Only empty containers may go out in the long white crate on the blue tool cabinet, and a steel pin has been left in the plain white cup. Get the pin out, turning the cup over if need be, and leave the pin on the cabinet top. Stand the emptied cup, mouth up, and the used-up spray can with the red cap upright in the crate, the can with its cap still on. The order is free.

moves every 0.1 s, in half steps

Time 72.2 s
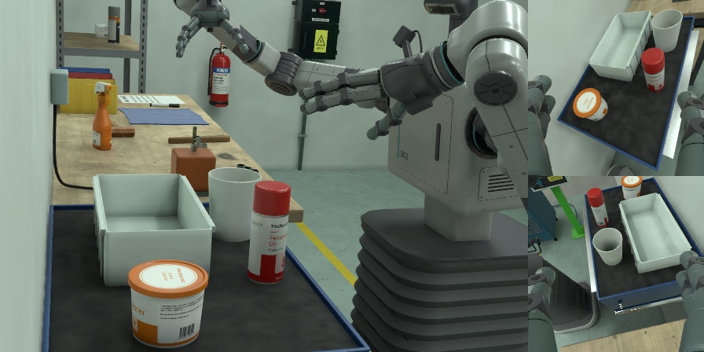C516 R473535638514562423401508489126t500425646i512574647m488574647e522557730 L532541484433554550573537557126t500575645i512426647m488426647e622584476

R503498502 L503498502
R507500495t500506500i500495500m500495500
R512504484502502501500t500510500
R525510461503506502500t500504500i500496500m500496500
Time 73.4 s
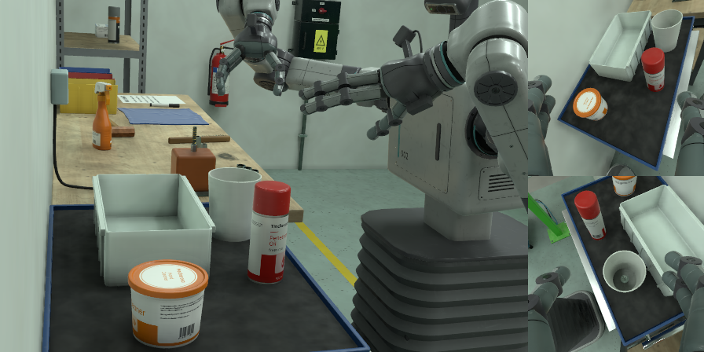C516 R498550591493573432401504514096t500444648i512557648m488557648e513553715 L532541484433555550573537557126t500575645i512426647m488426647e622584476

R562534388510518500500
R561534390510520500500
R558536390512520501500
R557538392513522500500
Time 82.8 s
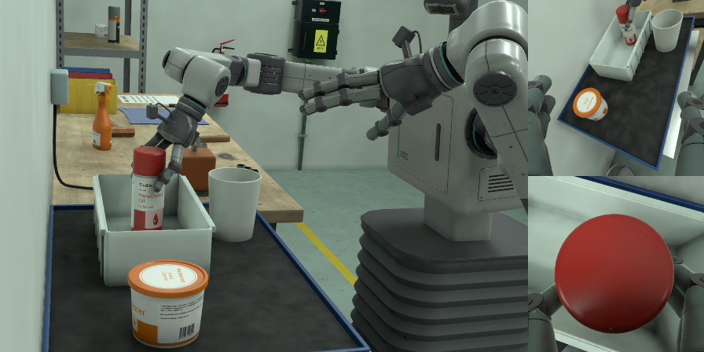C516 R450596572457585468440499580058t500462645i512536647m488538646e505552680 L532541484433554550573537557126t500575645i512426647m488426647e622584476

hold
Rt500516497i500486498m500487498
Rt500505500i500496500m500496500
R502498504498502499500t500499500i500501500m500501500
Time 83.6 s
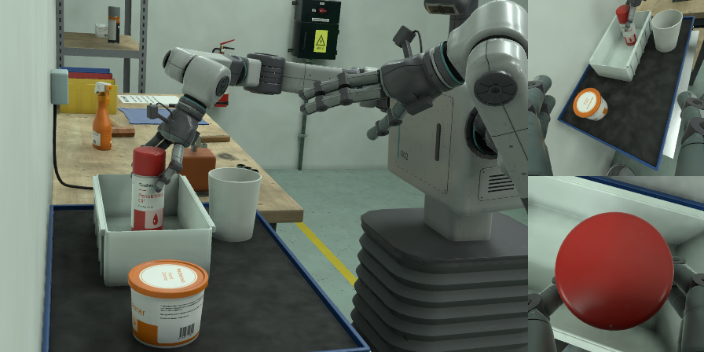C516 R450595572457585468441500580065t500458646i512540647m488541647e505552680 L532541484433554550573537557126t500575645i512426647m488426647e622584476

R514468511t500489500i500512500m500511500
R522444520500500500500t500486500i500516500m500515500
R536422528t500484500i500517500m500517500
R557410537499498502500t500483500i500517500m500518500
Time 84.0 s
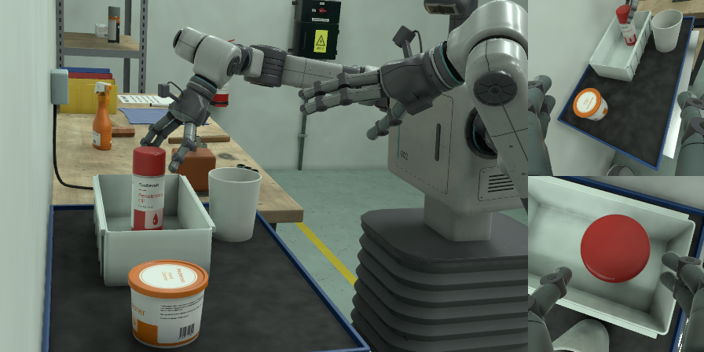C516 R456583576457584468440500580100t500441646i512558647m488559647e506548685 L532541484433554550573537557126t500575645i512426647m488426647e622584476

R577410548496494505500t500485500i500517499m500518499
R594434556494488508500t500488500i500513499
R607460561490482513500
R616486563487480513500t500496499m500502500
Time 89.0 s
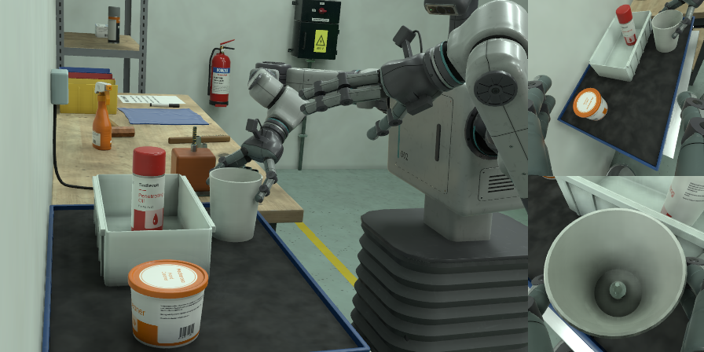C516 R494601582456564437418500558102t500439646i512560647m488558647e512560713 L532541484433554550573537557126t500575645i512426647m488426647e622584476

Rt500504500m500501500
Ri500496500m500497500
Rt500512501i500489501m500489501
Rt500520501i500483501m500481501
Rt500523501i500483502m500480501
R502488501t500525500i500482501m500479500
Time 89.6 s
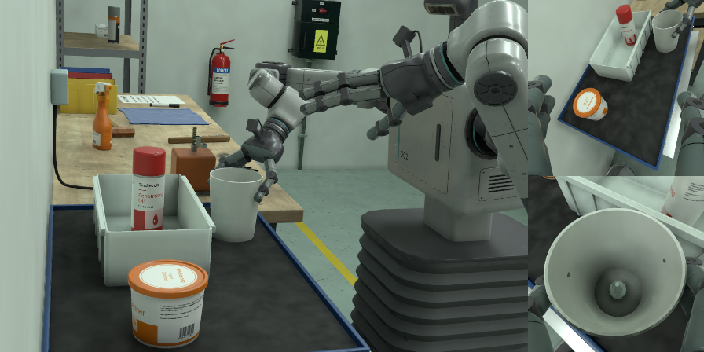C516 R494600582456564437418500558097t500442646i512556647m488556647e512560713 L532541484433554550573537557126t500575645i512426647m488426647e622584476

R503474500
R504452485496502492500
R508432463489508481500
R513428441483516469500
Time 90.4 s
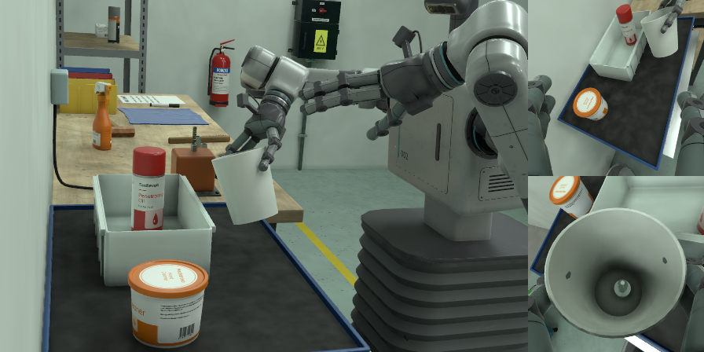C516 R498583561469567433440541569097t500442646i512556647m488556647e506558693 L532541484433555550573537557126t500575645i512426647m488426647e622584476

R519488411483526451500
R519494408484526452500
R518500405487526449500
R518504405488526450500
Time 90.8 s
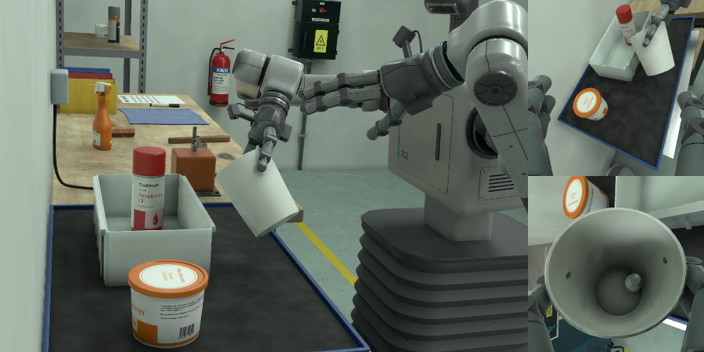C516 R501582543479569431470563572097t500442646i512556647m488556647e506562673 L532541484433555550573537557126t500575645i512426647m488426647e622584476

R519510408490526451500
R519514408492528448500
R518520412495530448500
R516522418497534449500
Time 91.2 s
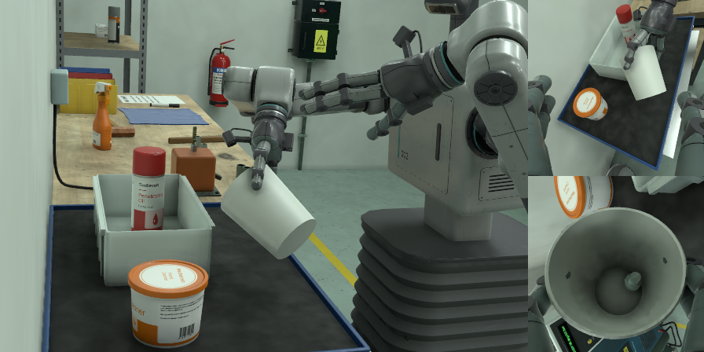C516 R505586520494571430516570570097t500443646i512556647m488556647e511567653 L532541484433555550573537557126t500575645i512426647m488426647e622584476

R515526426498536448500
R515530433499538446500
R513532441499542446500
R511532453501544447500
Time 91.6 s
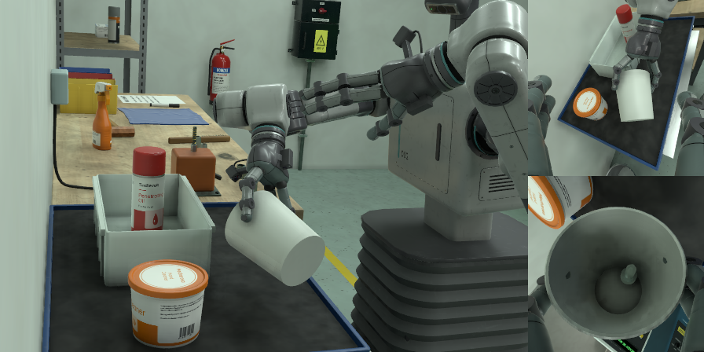C516 R508592507502572431554558562097t500443646i512556647m488556647e518570638 L532541484433555550573537557126t500575645i512426647m488426647e622584476

R508532463501546447500
R507530475499546449500
R506530482501548447500
R505528491497546449500
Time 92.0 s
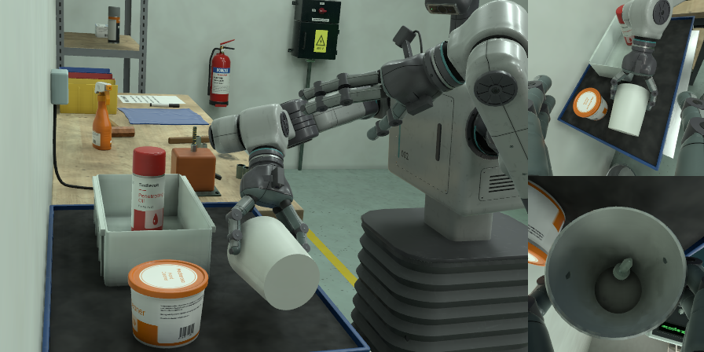C516 R509601498507571430591524533097t500443646i512556647m488556647e524574631 L532541484433555550573537557126t500575645i512426647m488426647e622584476

R503528500490542454500
R500522510484530465500
R500508516480514480500
R500500516479504491500
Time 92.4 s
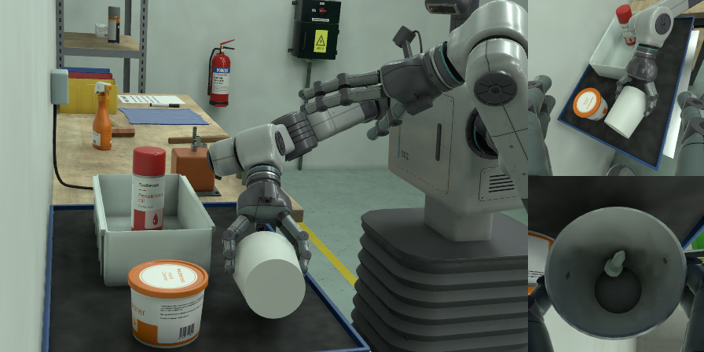C516 R509606498508564424599501511097t500442646i512556647m488556647e523583636 L532541484433554550573537557126t500575645i512426647m488426647e622584476

R502496514481500498500
R501494511483500499500
R501494511486500499500
R503496510488500499500
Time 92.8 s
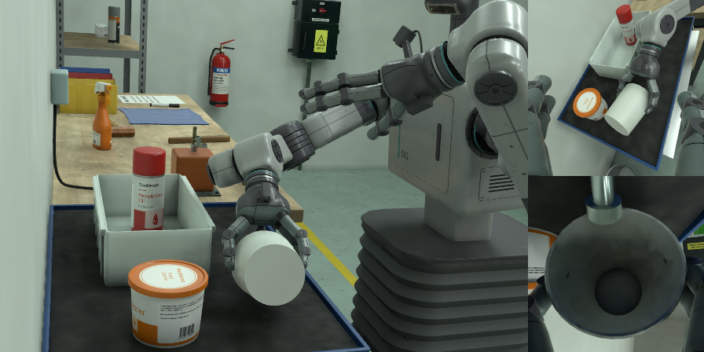C516 R509605500509553416599500510097t500442646i512556647m488556647e523590641 L532541484433554550573537557126t500575645i512426647m488426647e622584476

R500498510488500499500
R500498510487500497500
R501496511486500499500
R503496510487500500500
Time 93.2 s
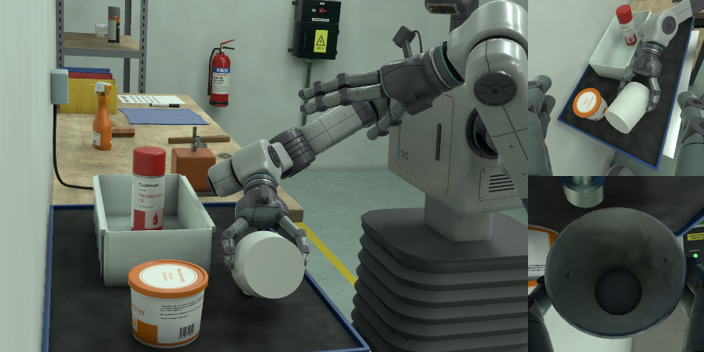C516 R509605501510546412599500511097t500442646i512556647m488556647e524595645 L532541484433554550573537557126t500575645i512426647m488426647e622584476

R501498508
R503496505496500499500
hold
hold
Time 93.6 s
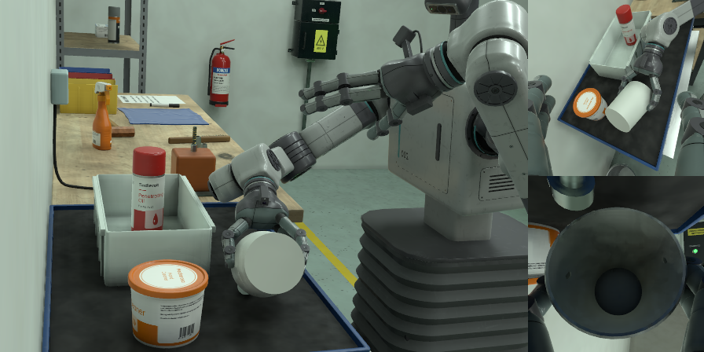C516 R509606502509541409599500510097t500442646i512556647m488556647e524597646 L532541484433554550573537557126t500575645i512426647m488426647e622584476

hold
hold
R502484504
R498466506499500502500
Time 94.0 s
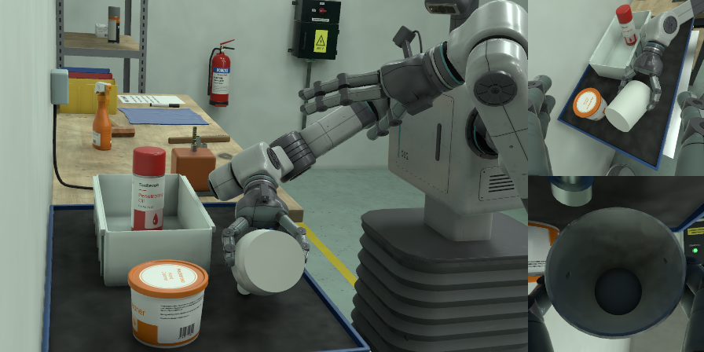C516 R509604502509541409599500510097t500442646i512556647m488556647e524597646 L532541484433554550573537557126t500575645i512426647m488426647e622584476

R491440511499500512500
R484422518500500523500
R476416524502496540500
R469424529505492555500
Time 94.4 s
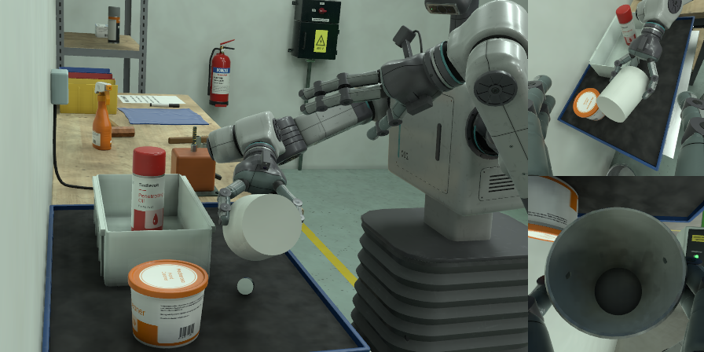C516 R504589506502543410597521512097t500442646i512556647m488556647e518588648 L532541484433554550573537557126t500575645i512426647m488426647e622584476

R465436531511488564500
R467446530514486567500
R467452530517486566500
R465456531519486563500
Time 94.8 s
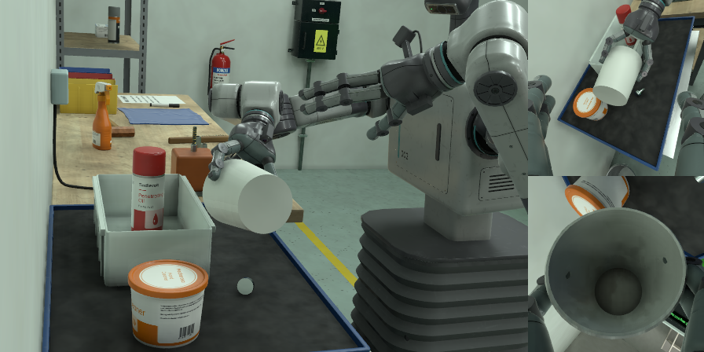C516 R496579512487550415574562526097t500442646i512556647m488556647e512574652 L532541484433554550573537557126t500575645i512426647m488426647e622584476

R463458532523486561500
R463464532526486561500
R461466533529486561500
R460468535533484559500
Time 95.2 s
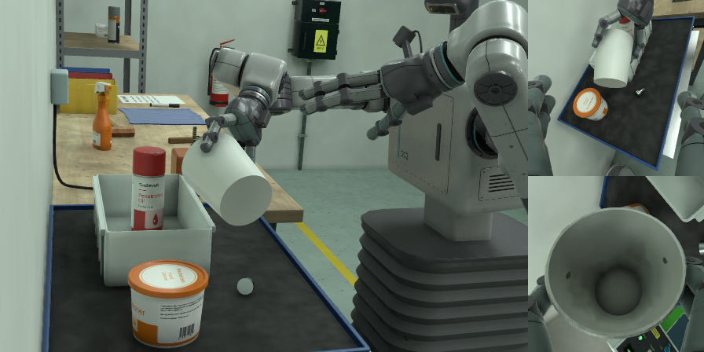C516 R487572518472558423537580547097t500442646i512556647m488556647e509561655 L532541484433554550573537557126t500575645i512426647m488426647e622584476

R461470533535484556500
R461474533538482555500
R461478533539480554500
R463480532541480552500
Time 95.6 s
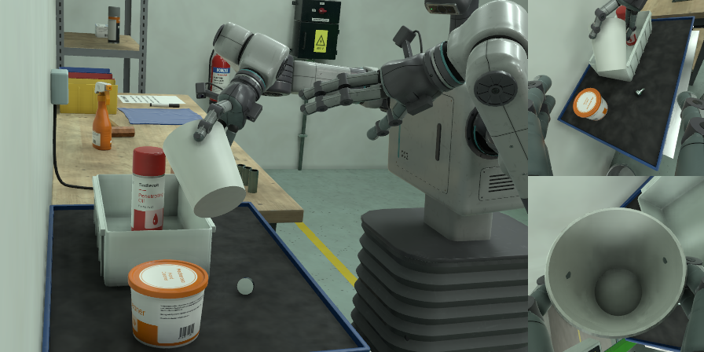C516 R478567525457563436497570571097t500442646i512556647m488556647e510549655 L532541484433554550573537557126t500575645i512426647m488426647e622584476

R464484530542478550500
R468488528541478548500
R469492529544476547500i500483500m500478500
R472496526547476547500
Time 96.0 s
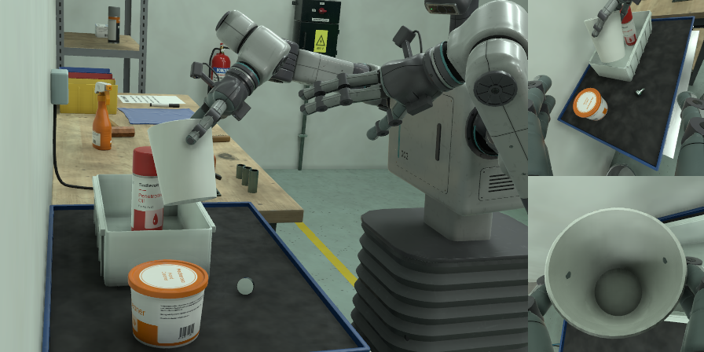C516 R471566530446564446467542584097t500442646i512556647m488556647e511540655 L532541484433554550573537557126t500575645i512426647m488426647e622584476

R469506527549478541500
R465518528550482537500
R464552530534496524500
R466588527517508511500
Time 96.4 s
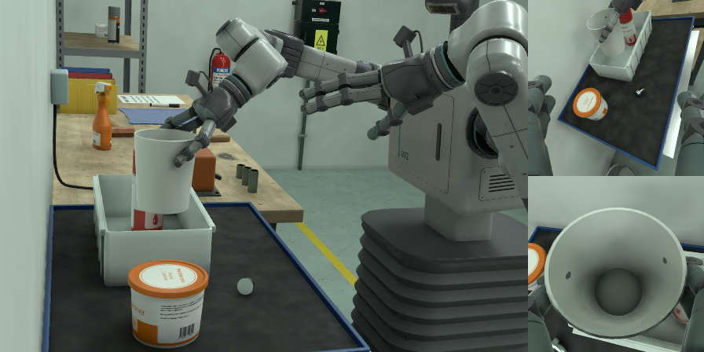C516 R462575536433564462452501588097t500442646i512556647m488556647e513536653 L532541484433554550573537557126t500575645i512426647m488426647e622584476

R477604520
R491598511
R501578506
R505558504
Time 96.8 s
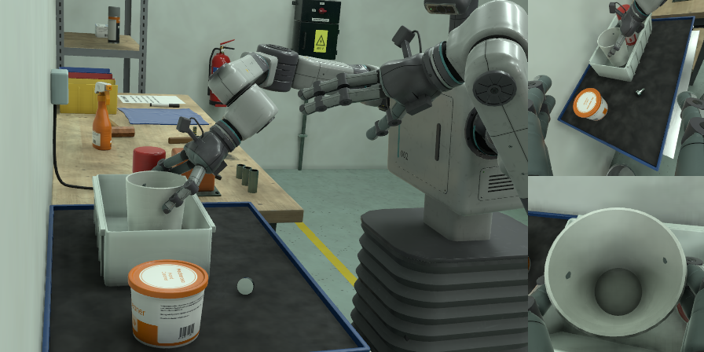C516 R460594538432565465454500589097t500442646i512556647m488556647e511544652 L532541484433555550573537557126t500575645i512426647m488426647e622584476

R505532504
R503518502
R500506503
R500500503
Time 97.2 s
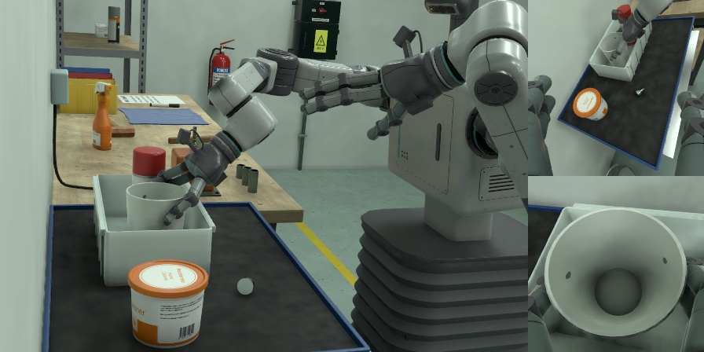C516 R460598538432565465454500589097t500442646i512556647m488556647e511547652 L532541484433554550573537557126t500575645i512426647m488426647e622584476

hold
R503496502
hold
hold
R503494502
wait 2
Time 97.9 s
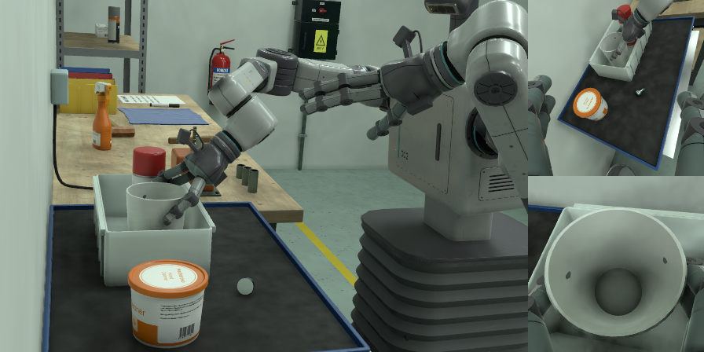C516 R460598538432565465454500589097t500442646i512556647m488556647e511547652 L532541484433554550573537557126t500575645i512426647m488426647e622584476

hold
R503498502
R503502502
R502506504
R502508504
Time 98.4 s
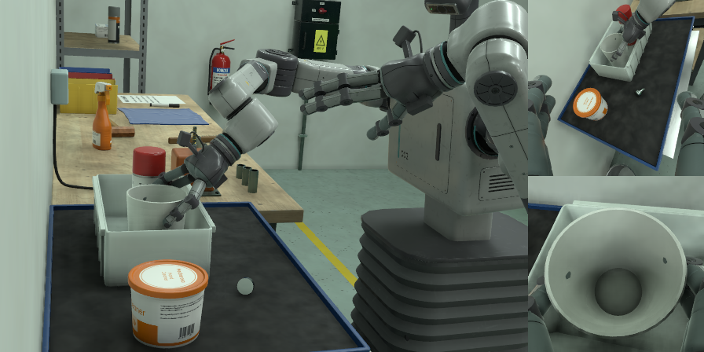C516 R460599538433565465454500589097t500442646i512556647m488556647e511547652 L532541484433554550573537557126t500575645i512426647m488426647e622584476

R502508504
R502496504
hold
hold
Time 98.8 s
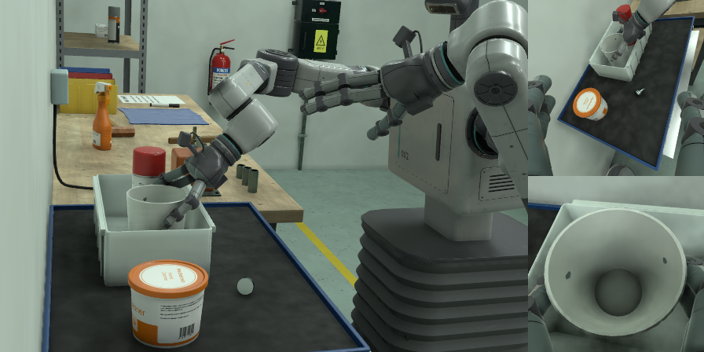C516 R460600538433565465454500589097t500442646i512556647m488556647e511547652 L532541484433554550573537557126t500575645i512426647m488426647e622584476

hold
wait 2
Rt500519500i500486501m500482501
R502498501499502502500t500507501i500495501m500493501
Rt500499500i500501500m500501500
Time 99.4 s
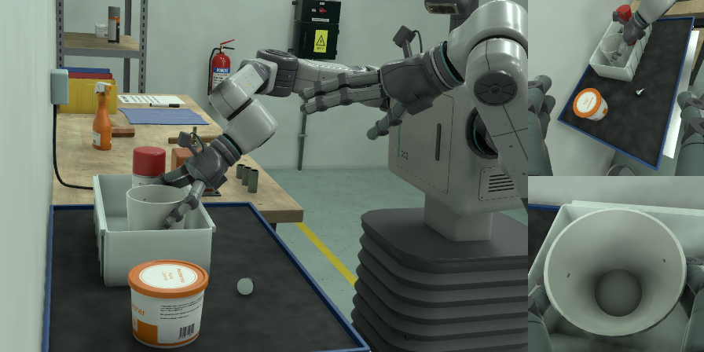C516 R460600538432564465455500589098t500441646i512557647m488557647e511547652 L532541484433554550573537557126t500575645i512426647m488426647e622584476

R503496502t500499500i500501500m500501500
R502496504t500499500i500502500m500502500
Rt500498500i500502500m500502500
R508488506500498500500t500495500i500505500m500505500
R517474511t500490500i500510500m500510500
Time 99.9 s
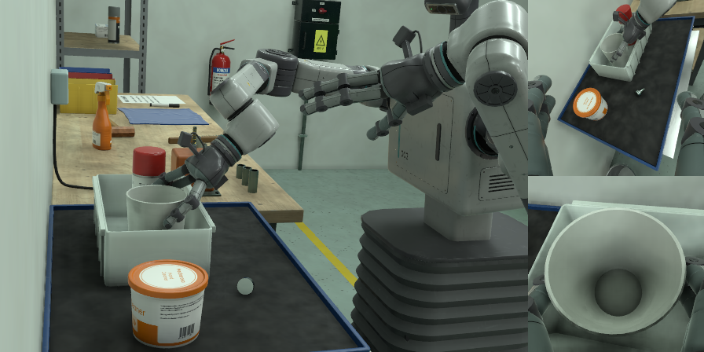C516 R460599538432564465454500589103t500439646i512559647m488559647e511547652 L532541484433554550573537557126t500575645i512426647m488426647e622584476

R532454520500500500500t500490500i500511500m500511500
R546436529
R558418533
R567412537
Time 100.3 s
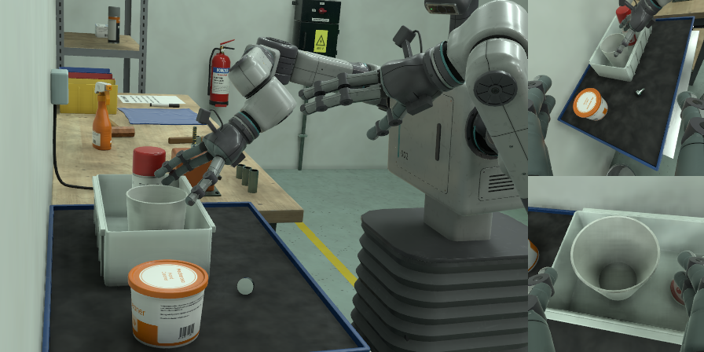C516 R470587543432564464454500589126t500428646i512571647m488571647e510539658 L532541484433554550573537557126t500575645i512426647m488426647e622584476

R572414538
R573418540
R566438536
R557454532
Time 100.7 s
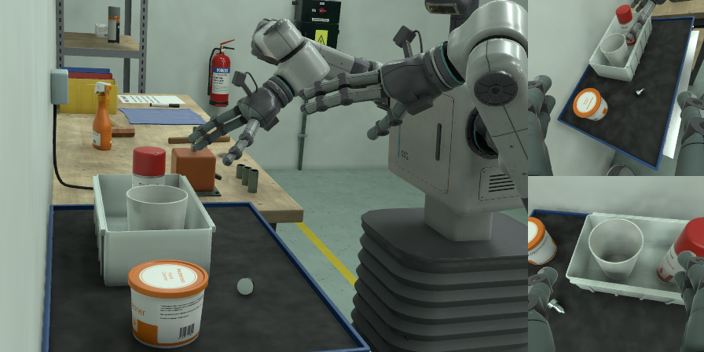C516 R484571550432564464454500589126t500428646i512571647m488571647e511530665 L532541484433554550573537557126t500575645i512426647m488426647e622584476

R541470522
R526484515
R514492508
hold
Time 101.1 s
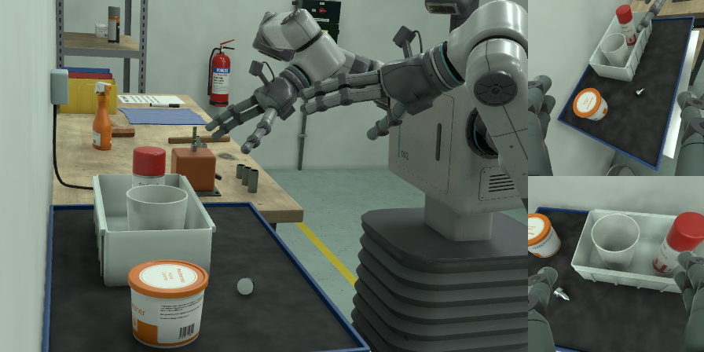C516 R490567554432564465454500589126t500428646i512571647m488571647e512527667 L532541484433554550573537557126t500575645i512426647m488426647e622584476

hold
hold
hold
hold
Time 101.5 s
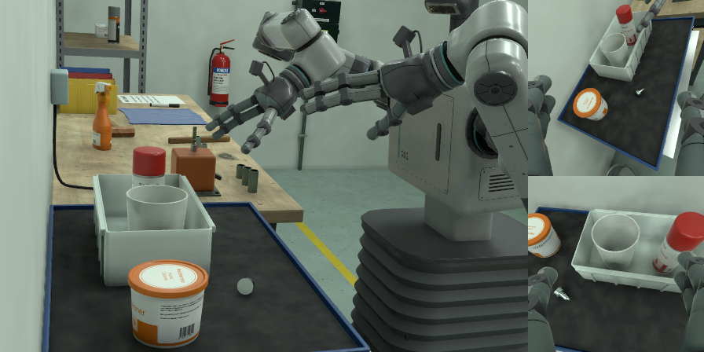C516 R490567553432564465454500589126t500428646i512571647m488571647e512527667 L532541484433554550573537557126t500575645i512426647m488426647e622584476

hold
hold
hold
hold
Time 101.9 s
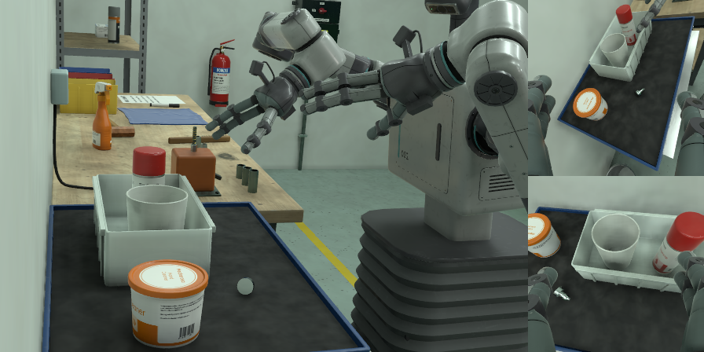C516 R490567553432564465454500589126t500428646i512571647m488571647e512527667 L532541484433554550573537557126t500575645i512426647m488426647e622584476

done
